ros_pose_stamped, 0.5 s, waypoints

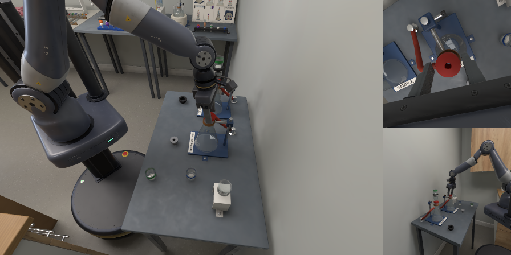R 408 398 188, 17 11 -98, 50 -86 -1, 50. Camera 688 43 627, -48 45 -75, 68 74 1
pose: {position: {x: 0.4083, y: 0.3977, z: 0.1875}, orientation: {x: -0.961, y: -0.258, z: -0.095, w: 0.030}}
gripper: {position: 0.0498}

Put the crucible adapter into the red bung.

pose: {position: {x: 0.4166, y: 0.3866, z: 0.2038}, orientation: {x: -0.963, y: -0.237, z: -0.126, w: 0.029}}
gripper: {position: 0.0591}
